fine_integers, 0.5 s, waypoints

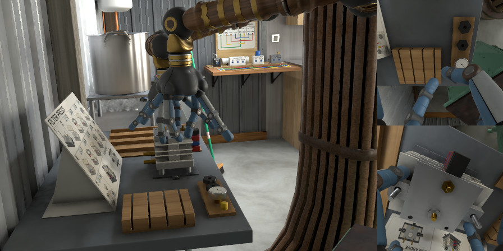R 616 -76 130, -2 2 -100, 67 74 0, 153, tips 0 -85 179, 145 0 158, 0 87 179, -142 0 161. L 701 195 198, 0 0 -100, -91 -42 0, 14, tips 0 16 179, 146 0 158, 1 -17 179, -140 0 163. Base. Camera 1141 1104 484, -43 -86 -25, -89 46 -4
61557,-7633,12956,-11250,-29026,-170,15274,0,-8488,17883,14545,2,15775,6,8746,17886,-14236,-10,16084,70052,19537,19793,26480,-16890,66,1400,0,1633,17898,14577,0,15756,53,-1727,17918,-14004,1,16274,0,0,0

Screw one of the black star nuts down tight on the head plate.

61516,-7646,13149,-11250,-29019,-150,14946,0,-8460,17886,14533,2,15789,6,8419,17894,-14670,-10,15708,70064,19540,19790,26482,-16891,57,1373,0,1631,17899,14602,0,15733,48,-1727,17920,-14565,0,15710,5,-1,-1
